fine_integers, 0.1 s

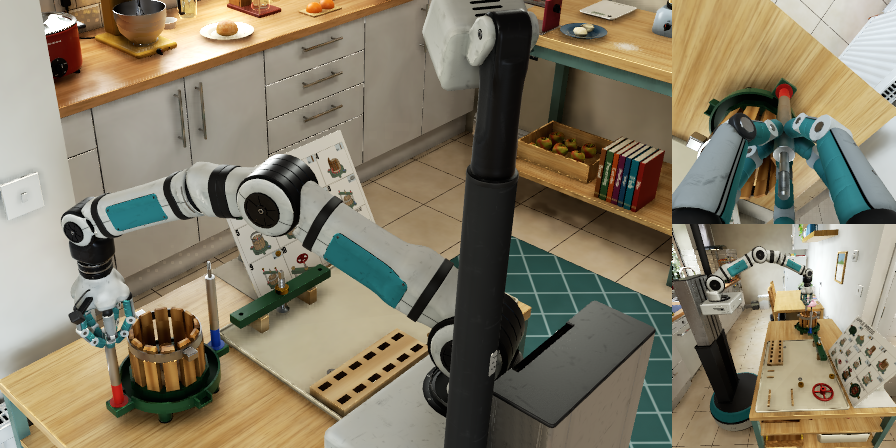R 723 228 211, 0 0 -100, 94 -33 0, 15, tips 0 -15 146, 14 -5 147, 10 13 146, -9 13 146, -15 -5 147. Base. Camera -493 864 1251, 60 -61 -52, -72 -70 0
72316,22850,21078,25628,18169,-42,1529,0,-1501,14629,1407,-501,14654,978,1252,14578,-916,1317,14613,-1472,-490,14684,0,0,0

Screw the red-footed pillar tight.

72410,22757,21161,29177,11680,12,45,0,-661,14163,212,20,13952,244,457,13970,-310,253,13950,-255,-23,14047,-10,-17,-6
